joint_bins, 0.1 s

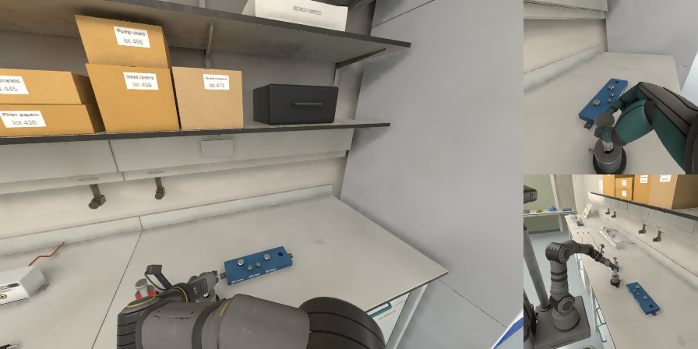R joints -25 2 27 115 120 -78 -4, 423 169 142, 74 6 -67, 8 -100 0, 13, tips 13 21 104, 13 56 105, 5 38 53. Torso joints 489. Base. Camera 27 129 600, 88 -30 -36, -32 -95 0

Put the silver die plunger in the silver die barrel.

128 129 128 128 127 128 130 1 128 128 128 128 128 128 128 128 128 128 128 128 128
